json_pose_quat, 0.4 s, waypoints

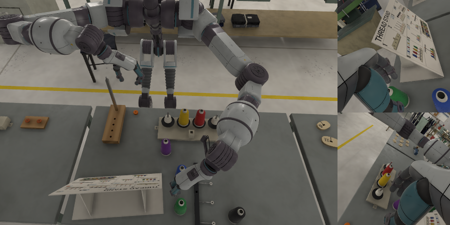R 483 -79 1125, -1 0 -100, 9 100 0, 54, tips 21 21 154, 34 95 155, 9 95 154. L 903 193 939, -1 -1 -100, -51 86 0, 56, tips 21 -20 153, 34 -96 155, 10 -96 155. Base. Camera 1183 134 1850, -58 -2 -81, -5 100 0
{"right": {"position": [0.483, -0.079, 1.125], "rotation": [0.006, -0.046, -0.999, 0.000], "gripper": 0.054, "thumb": [0.021, 0.021, 0.154], "index": [0.034, 0.095, 0.155], "middle": [0.009, 0.095, 0.154]}, "left": {"position": [0.903, 0.193, 0.939], "rotation": [0.004, 0.264, -0.965, 0.003], "gripper": 0.056, "thumb": [0.021, -0.020, 0.153], "index": [0.034, -0.096, 0.155], "middle": [0.010, -0.096, 0.155]}, "base": [0.000, 0.000, 0.000]}

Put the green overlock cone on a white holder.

{"right": {"position": [0.484, -0.079, 1.125], "rotation": [0.006, -0.046, -0.999, -0.001]}, "left": {"position": [0.973, 0.185, 0.934], "rotation": [-0.004, 0.340, -0.941, 0.003], "gripper": 0.057, "middle": [0.010, -0.097, 0.155]}}
